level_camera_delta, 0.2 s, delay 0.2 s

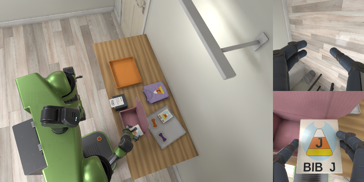R 150 1414 288, 52 80 29, 56 -7 -83, 81, tips 0 -50 146, 12 46 147, -12 51 147. L -396 1491 775, -15 82 55, 21 57 -79, 50, tips 0 34 145, 12 -33 147, -12 -33 147. Base. Camera 2368, 11 91 41, 99 -12 0

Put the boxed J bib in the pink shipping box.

R480531591503522500485t500508500i500497500m500488500 L500500501500500500501t500500500i500500500m500500500 B500500500
